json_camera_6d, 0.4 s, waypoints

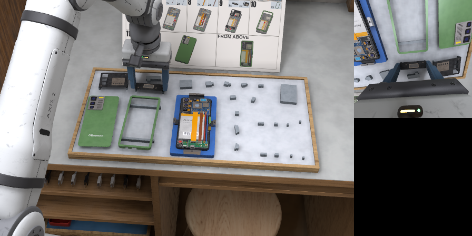R -69 -85 1294, 2 69 72, -99 -9 10, 70. Base. Camera 912, -1 -69 -72
{"arm": {"position": [-0.069, -0.085, 1.294], "rotation": [-0.135, 0.718, -0.683, -0.991, -0.087, 0.104], "gripper": 0.070}, "base": [0.000, 0.000, 0.000]}

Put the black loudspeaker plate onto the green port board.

{"arm": {"position": [-0.046, -0.070, 1.246], "rotation": [-0.124, 0.716, -0.687, -0.992, -0.080, 0.096], "gripper": 0.060}, "base": [0.000, 0.000, 0.000]}
